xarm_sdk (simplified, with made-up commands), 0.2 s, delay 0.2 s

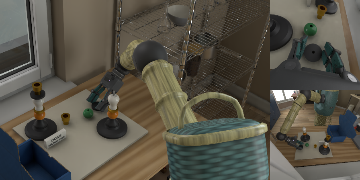R 771 -674 42, 24 67 -70, 94 -34 0, 57. Camera -18 499 1191, 37 -71 -60, -86 -50 7
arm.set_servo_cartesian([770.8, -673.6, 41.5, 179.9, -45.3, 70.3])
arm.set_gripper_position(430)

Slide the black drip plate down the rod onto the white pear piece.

arm.set_servo_cartesian([765.8, -675.8, 64.1, 180.0, -45.3, 70.0])
arm.set_gripper_position(357)
